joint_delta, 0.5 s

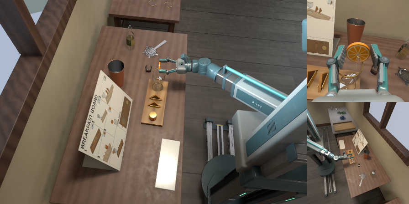R joints -48 75 38 29 95 -43 66, 392 602 1023, -1 99 -13, 98 3 18, 52. Torso joints 696. Base. Camera -442 607 2046, 51 1 -86, 10 -99 4

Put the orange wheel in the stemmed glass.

R507492501501527523578497
